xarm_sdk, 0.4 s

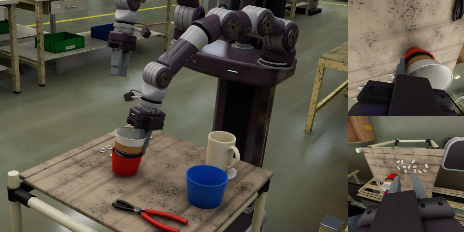R 523 -149 987, 28 11 -95, -94 -15 -29, 34. L 650 43 826, 21 -7 -97, 91 -34 22, 10. Camera 1551 731 1407, -78 -50 -38, -56 82 8
right.set_servo_cartesian([522.9, -149.3, 987.3, -163.0, 3.4, -79.9])
right.set_gripper_position(308)
left.set_servo_cartesian([650.3, 42.5, 826.3, 167.1, -0.3, 69.8])
left.set_gripper_position(89)

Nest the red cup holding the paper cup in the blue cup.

right.set_servo_cartesian([522.7, -149.3, 987.4, -163.0, 3.4, -79.9])
left.set_servo_cartesian([650.0, 42.7, 826.3, 167.0, -0.3, 69.8])
left.set_gripper_position(62)
